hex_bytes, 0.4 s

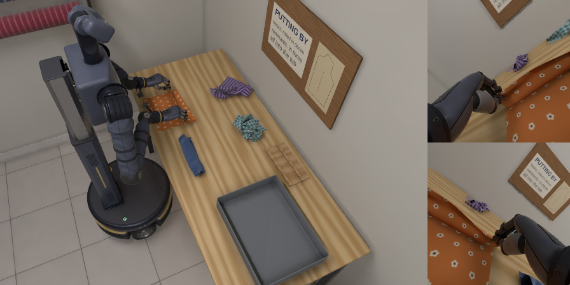R -154 1368 1225, 52 81 25, 74 -58 35, 0, tips 14 52 119, 22 54 125, 4 57 126, -12 50 121, -28 52 109. L -252 1368 1443, 54 81 22, -75 58 -31, 0, tips 14 -49 120, 22 -58 125, 4 -52 123, -12 -51 121, -27 -53 110. Base. Camera 1414, 1 79 61, 100 -1 0

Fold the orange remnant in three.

8039D27B496580E807FFF8008008008008008008008008008008008008008008007EE63C7B469180D7F5FFF800800800800800800800800800800800800800800800800800800
